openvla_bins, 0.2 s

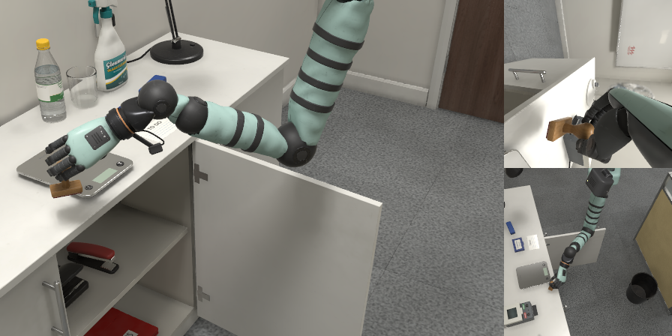R -373 1 1319, -73 32 61, -43 48 -77, 25, tips 15 26 124, 22 65 126, 5 66 125, -12 60 122, -31 61 109. Base. Camera 1575, 2 -84 -54

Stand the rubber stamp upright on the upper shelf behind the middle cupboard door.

135 133 127 128 127 127 26 128 128 128 128 128 128 128 128 128 128 128 128 128 128 128 128 128 128
